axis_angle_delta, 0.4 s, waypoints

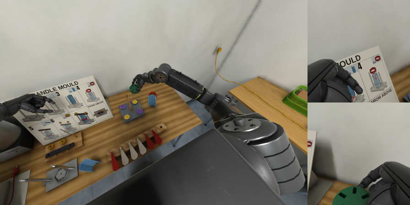R 546 -133 223, 0 65 -76, 100 0 0, 37, tips 13 5 105, 13 71 106, 5 38 53, -9 35 47, -18 35 43. L 536 242 293, -6 -57 -82, -98 21 -7, 16, tips 13 -19 105, 13 -60 106, 5 -36 62, -9 -33 56, -18 -33 50. Base. Head -27 54. Camera 119 -33 654, 53 -27 -81, -46 -89 0

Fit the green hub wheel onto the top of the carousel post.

right position: 0.0 2.3 -0.1; gripper: 2.2; thumb: 0.0 1.1 0.0; index: 0.1 -1.1 0.0; middle: 0.0 0.0 0.0; ring: 0.0 0.0 0.0; little: 0.1 -0.1 0.1
left position: 0.0 0.0 0.0; gripper: 1.6; thumb: 0.1 0.0 0.0; index: 0.0 0.1 0.0; middle: 0.0 0.0 0.0; ring: 0.0 0.0 0.0; little: 0.0 0.0 0.0
base: 0.0 0.0 0.0
